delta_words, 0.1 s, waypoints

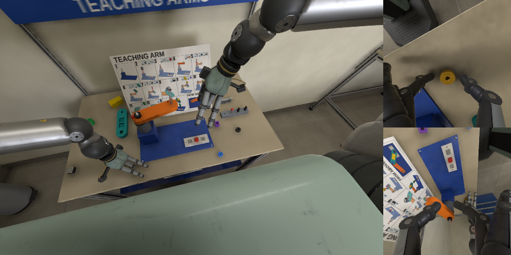R 34 375 326, -41 91 0, 1 0 -100, 23, tips 0 -22 144, 23 101 131, 0 19 146, -23 102 129. L -315 646 170, 0 100 0, -96 0 29, 50, tips 0 34 145, 23 -102 129, 0 -33 146, -23 -101 131. Base. Camera 1486, 0 86 51, 100 0 0

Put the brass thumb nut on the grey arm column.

R right 0 cw 1 close 1t500500500i500502498m500499500r500500500 L right 0 cw 1 close 10t500495500i500500500m500505500r500498498 B500500500
